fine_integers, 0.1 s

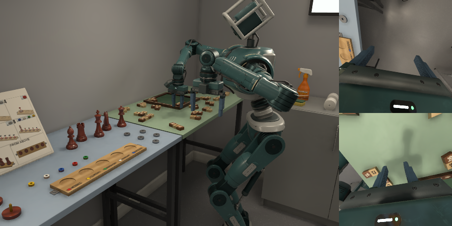R 393 -102 871, 0 -1 -100, 84 -54 0, 44. L 266 438 1013, 0 1 -100, -86 50 0, 110. Base. Camera 353 1590 1373, 5 -95 -31, -100 -6 2
39291,-10201,87063,27488,15088,-133,4359,26561,43841,101262,-15647,27207,111,11000,0,0,0

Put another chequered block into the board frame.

39589,-4994,87067,24002,20139,33,4359,26563,43857,101276,-15649,27207,99,11000,-10,-5,2
